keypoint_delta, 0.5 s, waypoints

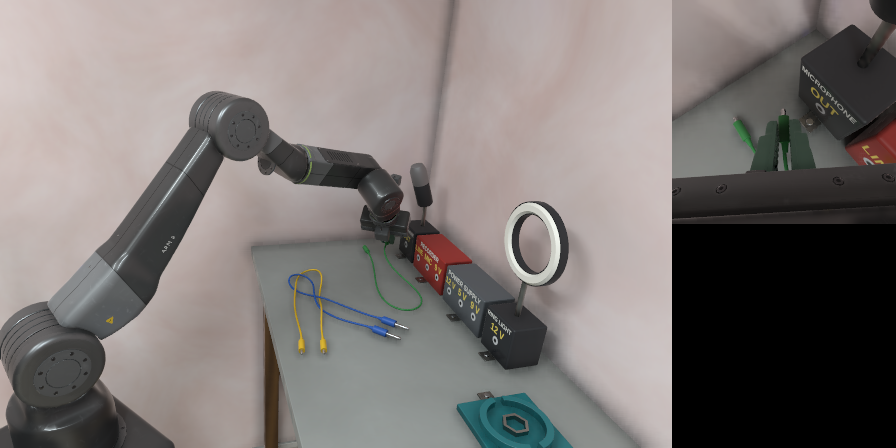R 160 495 1110, 20 75 63, 95 0 -30, 11. Base. Camera 1373, 2 39 92, 100 -6 0

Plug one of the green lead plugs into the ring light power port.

R500469343580501464550501455 B500500500
